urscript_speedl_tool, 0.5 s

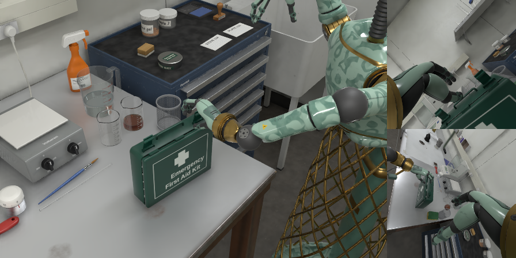R 212 453 1024, 0 100 0, -100 0 -10, 81, tips 13 -10 103, 18 89 104, 3 90 105. L 8 651 866, -48 72 50, 49 69 -53, 28, tips 13 -18 105, 18 -59 105, 4 -59 105. Camera 893, 1 62 78, 100 -2 0

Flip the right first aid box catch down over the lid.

speedl(in_tool([-0.001, 0.001, 0.000, 0.00, 0.00, 0.00]), a=5) # right
rq_move(0) # right
set_thumb([0.000, 0.000, 0.000]) # right
set_index([0.000, 0.000, 0.000]) # right
set_middle([0.000, 0.000, 0.000]) # right
speedl(in_tool([0.075, -0.076, 0.031, -0.34, 0.00, -0.02]), a=5) # left
rq_move(219) # left
set_thumb([0.000, -0.015, 0.000]) # left
set_index([0.000, 0.015, 0.000]) # left
set_middle([0.000, 0.013, 0.000]) # left
